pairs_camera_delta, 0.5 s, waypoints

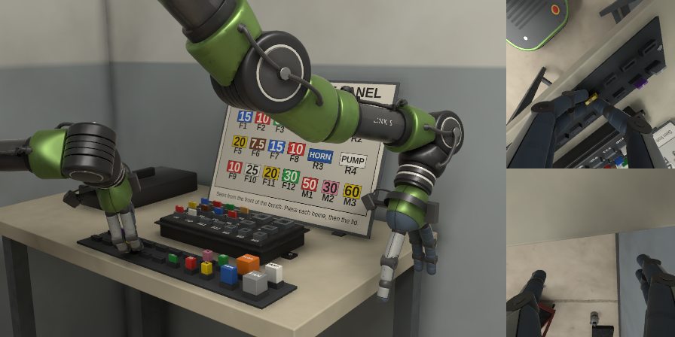R 244 176 904, 1 98 22, 66 -17 73, 126, tips 0 -75 146, 12 74 147, -12 74 147. L -218 129 1017, 15 84 52, -13 -50 86, 7, tips 0 12 146, 12 -12 147, -12 -12 147. Base. Camera 376, -1 -98 -22

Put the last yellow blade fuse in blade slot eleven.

R: position x=+0 y=+0 z=+0 | L: position x=+0 y=+0 z=+0 grip=-7 thumb thumb_x=+0 thumb_y=-6 thumb_z=+0 index index_x=+0 index_y=+6 index_z=+0 middle middle_x=+0 middle_y=+7 middle_z=+0 | base forward=+0 left=+0 turn_left=+0.0
